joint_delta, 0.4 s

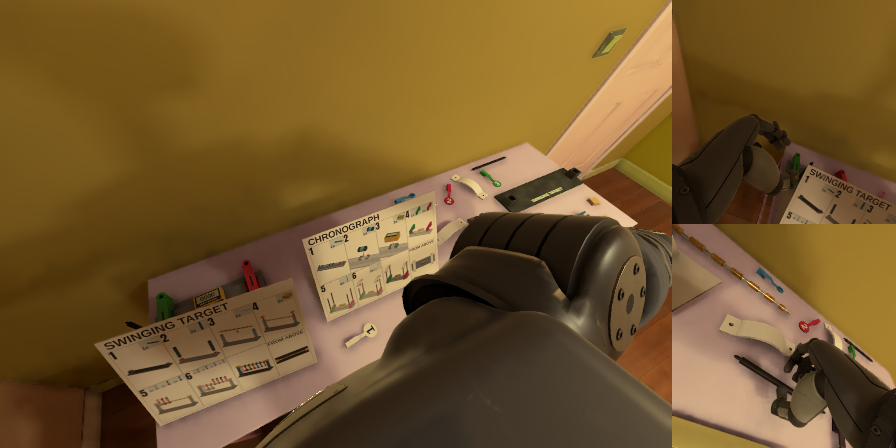R joints -41 56 8 50 -30 25 95, 176 -720 15, 0 0 -100, 94 -34 0, 11, tips 17 28 107, 18 65 108, 6 44 74, -10 40 66, -21 39 60. L joints 18 105 -56 121 48 13 97, 428 332 343, 20 -79 -58, -97 -25 1, 38, tips 15 -20 124, 24 -73 126, 6 -73 125, -10 -40 66, -21 -39 59. Torso joints 835. Base. Head -40 54. Camera 106 -47 775, 44 -37 -81, -64 -76 0

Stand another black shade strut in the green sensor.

R574471475435487526464493t500505500i500495500m500500499r500500500l500500500 L501500500501500499500501t500501500i500500500m500500500r500500500l500500500 B500500500
